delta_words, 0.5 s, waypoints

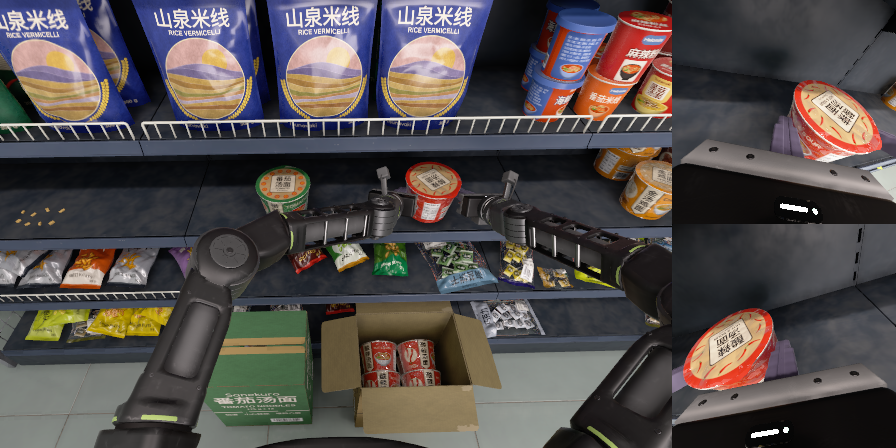R 331 670 713, -17 48 86, 98 12 13, 0. L 178 672 717, 36 48 80, 93 -12 -34, 0. Camera 755, 0 74 67, 100 0 0

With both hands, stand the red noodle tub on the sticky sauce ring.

R left 121 down 1 away 17 ccw 2 tipleft 1 open 1 L left 113 down 1 away 12 ccw 7
